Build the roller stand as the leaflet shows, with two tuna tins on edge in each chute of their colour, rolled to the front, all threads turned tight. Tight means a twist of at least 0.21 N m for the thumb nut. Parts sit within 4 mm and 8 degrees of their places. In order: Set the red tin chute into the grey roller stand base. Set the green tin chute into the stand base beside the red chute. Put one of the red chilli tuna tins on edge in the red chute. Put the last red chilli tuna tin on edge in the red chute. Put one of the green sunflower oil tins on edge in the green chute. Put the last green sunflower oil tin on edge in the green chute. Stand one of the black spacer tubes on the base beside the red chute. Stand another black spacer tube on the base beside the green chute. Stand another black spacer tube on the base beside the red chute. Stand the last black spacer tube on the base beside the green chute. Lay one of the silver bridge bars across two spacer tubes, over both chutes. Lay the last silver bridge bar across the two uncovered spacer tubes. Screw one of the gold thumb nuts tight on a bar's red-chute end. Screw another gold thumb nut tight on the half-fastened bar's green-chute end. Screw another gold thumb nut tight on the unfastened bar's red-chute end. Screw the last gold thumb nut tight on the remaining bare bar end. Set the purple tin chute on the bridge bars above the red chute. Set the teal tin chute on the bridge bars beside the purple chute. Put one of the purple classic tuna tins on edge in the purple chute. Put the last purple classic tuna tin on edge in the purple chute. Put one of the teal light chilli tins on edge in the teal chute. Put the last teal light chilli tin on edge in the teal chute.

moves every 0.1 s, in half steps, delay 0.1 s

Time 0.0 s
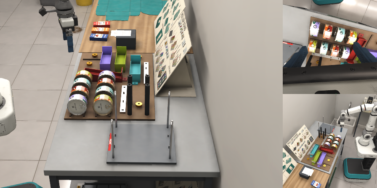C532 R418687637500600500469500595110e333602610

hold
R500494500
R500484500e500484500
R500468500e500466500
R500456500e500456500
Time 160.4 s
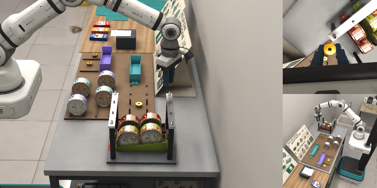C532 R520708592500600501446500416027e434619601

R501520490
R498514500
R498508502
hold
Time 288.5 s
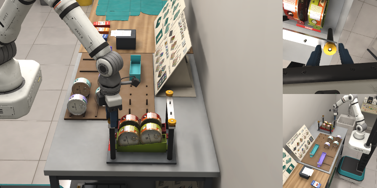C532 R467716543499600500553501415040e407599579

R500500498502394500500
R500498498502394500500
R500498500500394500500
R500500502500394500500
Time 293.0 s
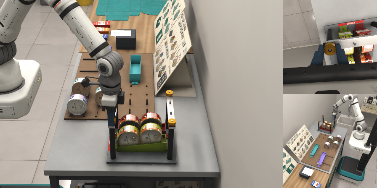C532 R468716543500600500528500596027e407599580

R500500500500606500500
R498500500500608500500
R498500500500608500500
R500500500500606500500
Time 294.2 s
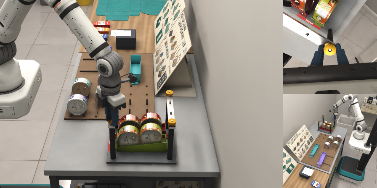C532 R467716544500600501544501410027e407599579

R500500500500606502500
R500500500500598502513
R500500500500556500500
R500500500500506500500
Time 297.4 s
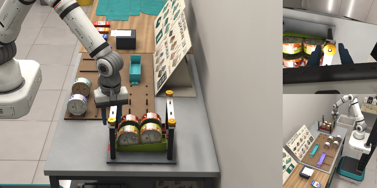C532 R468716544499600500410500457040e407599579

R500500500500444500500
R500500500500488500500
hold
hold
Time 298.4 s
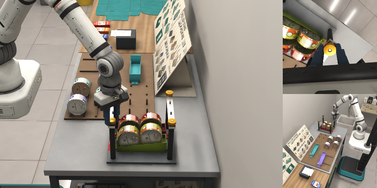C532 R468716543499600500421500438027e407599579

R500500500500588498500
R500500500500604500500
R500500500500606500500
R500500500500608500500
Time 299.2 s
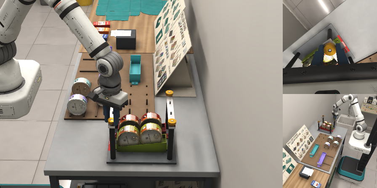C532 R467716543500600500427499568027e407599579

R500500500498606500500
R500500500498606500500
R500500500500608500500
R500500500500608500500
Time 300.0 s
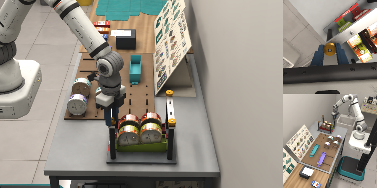C532 R467716544499600500571500571027e407599579

R500500500500606500500
R500500500500608500500
R500500500500608500500
R500500500500606500500
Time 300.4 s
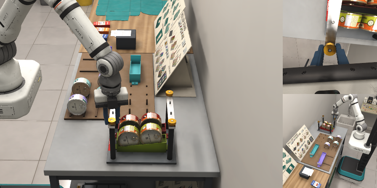C532 R468717544499600501600501498027e407599579

R498500500500606500500
R498500500500606500500
R498500500500606502500
R498500500500608502500
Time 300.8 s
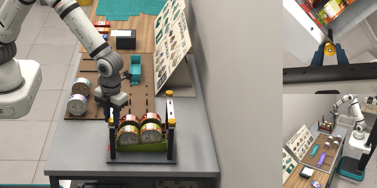C532 R468717544500600501569501428027e407599579

R498500500500608500500
R498500500500606500500
R498500500500598500513
R498500500500556500500
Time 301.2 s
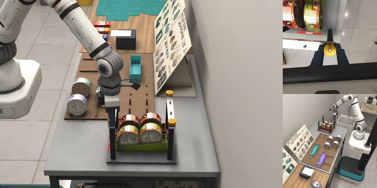C532 R468717544500600501496501400027e407599579

R498498500500504502500
R500498500500452500500
R502500500500414500500
R500500500500396500500
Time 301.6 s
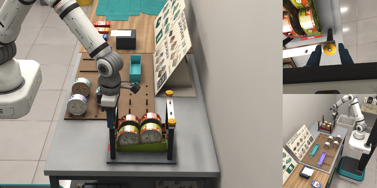C532 R467717544500600501505501400040e407599579

R500500500500392500500
R500500500500394500500
R500500500500394500500
R500498500502394500500
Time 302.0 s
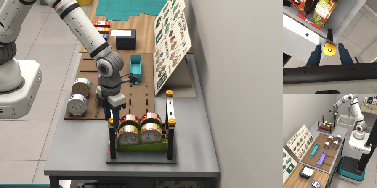C532 R468717543499600500575501434040e407599579

R498498500502394500500
R498500500500394500500
R500500500500394500500
R502500500500392500500
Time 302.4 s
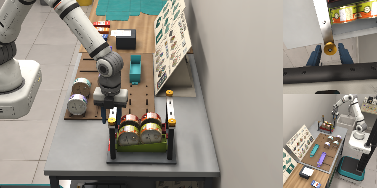C532 R467717544499600500600501508040e407599579

R500500500500392500500
R498500500500394500500
R500498500500394500500
R500500500500394500500
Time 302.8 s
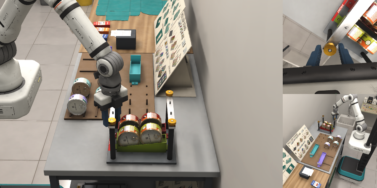C532 R467717544499600500563500577040e407599580

R500500500500394500500
R500500500500394500500
R500498500500394500500
R500500500500394500500
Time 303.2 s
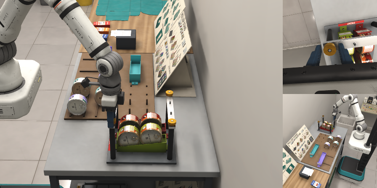C532 R467717544500600500489500599040e407599580

R500500500500394500500
R500500500500394500500
R500498500500392500500
R500500500500392500500
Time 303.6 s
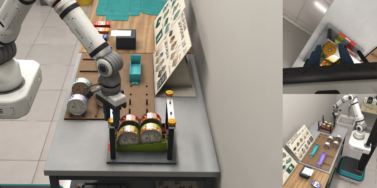C532 R467717544500600500421500561040e407598580

R500500500500394500500
R500500500500394500500
R500498500500394500500
R500498500500394500500
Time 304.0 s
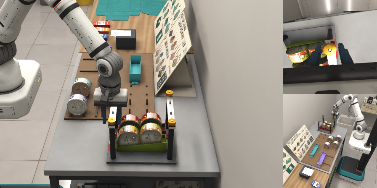C532 R468717544500600500401500486040e407599579

R500500500500402500483
R500500500500444500500
R498500500500488500500
hold
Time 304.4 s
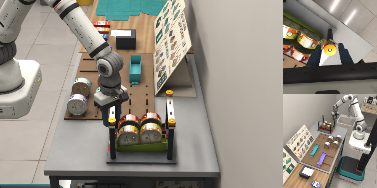C532 R468716544500600500423500436035e407599579

R500500500
hold
hold
R500500500500502500495
hold
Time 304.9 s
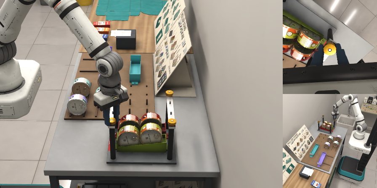C532 R467717544500600500422500438027e407599579

hold
R500500500500544500500
R500500500500588500500
R500500500500604500500
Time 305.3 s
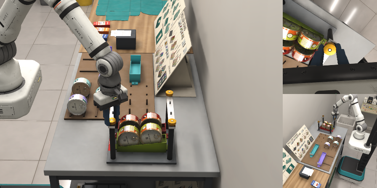C532 R467717544500600500410500457027e407599579

R500500500500606500500
R500500498500608500500
R500500498500608500500
R500500498500606500500
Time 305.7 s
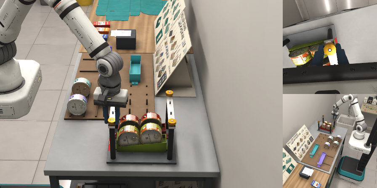C532 R468717544500600500406500535027e407599579

R500500498500606500500
R498500498500606500500
R498500500500606500500
R498500500500606500500
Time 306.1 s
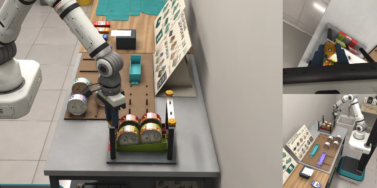C532 R468717544500600500459500591027e407599579

R498500500500608500500
R498500500500608500500
R498500500500606500500
R498500500500606500500
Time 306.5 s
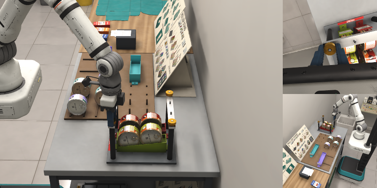C532 R468717543500600500538500593027e407599579

R498500500500606500500
R498500500500606500500
R498500500500608500500
R498500500500608500500
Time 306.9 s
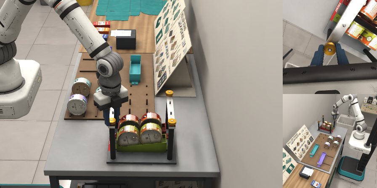C532 R468717543500600500593500538027e407599579

R498500502500606500500
R498500502500606502500
R500500502500606502500
R500500502500606500500
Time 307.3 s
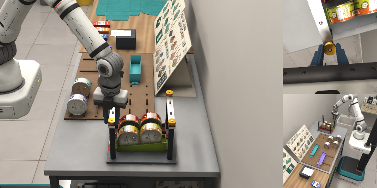C532 R467717543499600500592501460027e407599579

R500500502500606500500
R500500502500608500500
R500500500500608500500
R500500500500606500500
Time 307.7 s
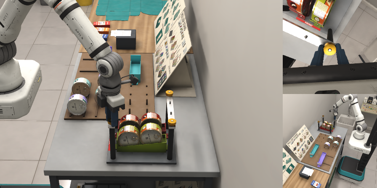C532 R467717543499600501535501406027e407599579

R500500500500598500513
R500500500500556500500
R500500500500504500500
R500500500500452500500
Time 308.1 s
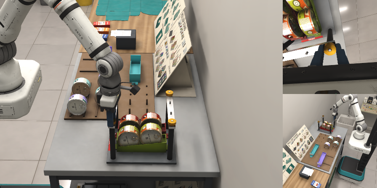C532 R467717544500600501482501402036e407599579

R500498500500412500500
R500498500500396500500
R500500500500394500500
R500500500500392500500
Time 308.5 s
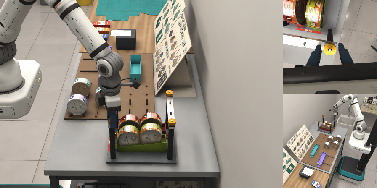C532 R467717544499600501544501410040e407599579

R500500500500392500500
R500500500500394500500
R500500500500394500500
R500500500500392500500
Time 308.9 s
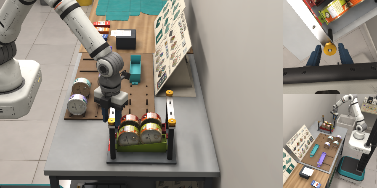C532 R467717544499600500598501479040e407599579

R500498500500392500500
R500498500500394500500
R500500500500394500500
R500500500500394502500
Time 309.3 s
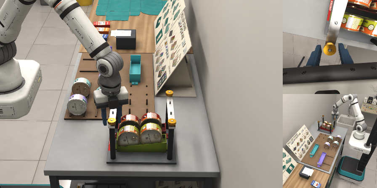C532 R468717544500600500588500547040e407599580

R500500500500402502483
R500500500500442500500
R498500498500494500500
R498498498500550500500
